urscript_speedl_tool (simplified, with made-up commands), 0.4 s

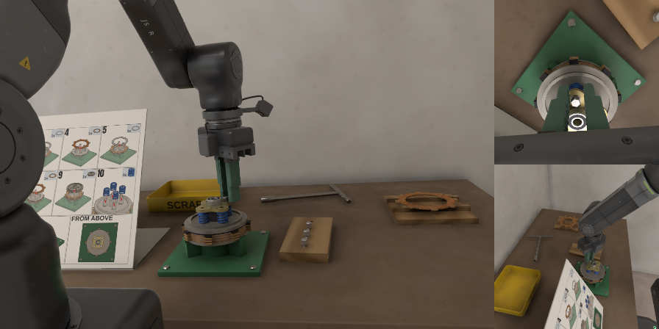R -47 201 696, 0 100 1, 60 0 -80, 15. Base. Camera 1128, -2 21 98, 100 8 0

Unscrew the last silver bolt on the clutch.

speedl(in_tool([-0.001, -0.027, -0.001, 0.00, 0.00, 0.00]), a=5)
rq_move(221)
set_base([0.000, 0.000, -0.001])
